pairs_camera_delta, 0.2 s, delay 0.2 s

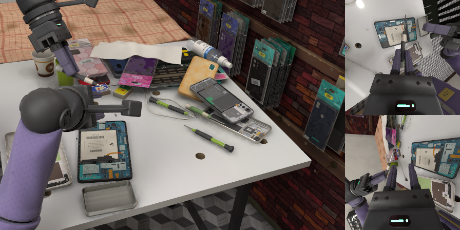R -137 -17 714, 20 -6 98, 13 99 4, 26. L -196 -90 769, 43 88 20, -13 28 -95, 9. Camera 551, 7 -81 -59

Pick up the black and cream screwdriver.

R: position x=-20 y=-33 z=-16 rotation rx=+10.3 ry=-2.7 rz=+25.5 | L: position x=+5 y=-8 z=-30 rotation rx=-5.4 ry=+3.5 rz=+5.2 grip=-9
